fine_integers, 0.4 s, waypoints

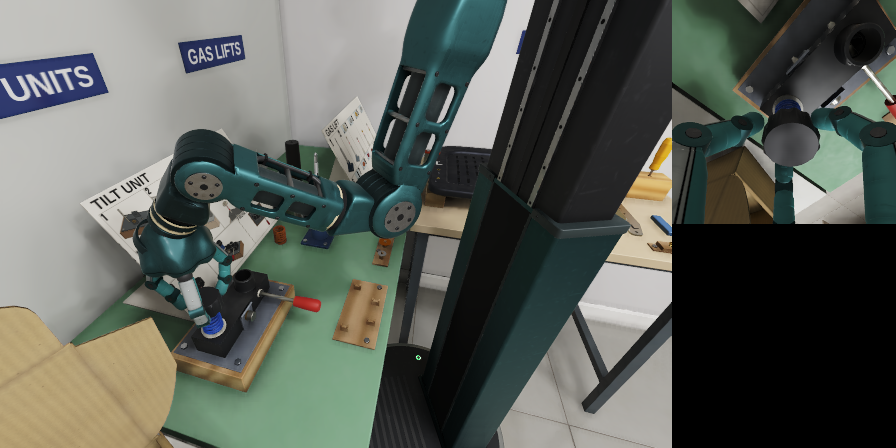R 463 81 154, -1 -1 -100, -99 16 1, 49, tips 0 -30 152, 32 18 153, -28 16 152. Base. Camera 280 431 529, -8 -82 -57, -99 10 -1
46290,8100,15424,20253,-23875,-40,4895,0,-2967,15245,3177,1835,15298,-2769,1599,15231,0,0,0

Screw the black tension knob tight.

46322,8124,15417,20255,-23876,-39,3916,0,-2012,15105,2591,1542,15085,-2209,1256,15062,-85,0,6
